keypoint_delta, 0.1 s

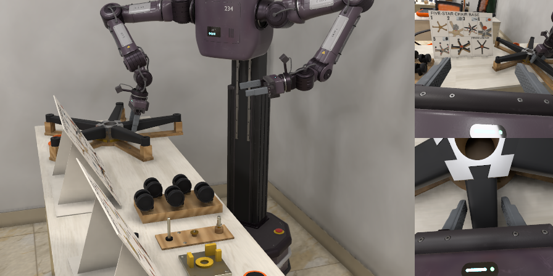R -309 684 2251, -23 97 -7, -31 0 95, 58. L 134 455 1943, -98 15 -11, -11 2 99, 110. Base. Camera 735, 0 31 95, 100 0 0

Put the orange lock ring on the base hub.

R500498500500501499500501499 L500500500
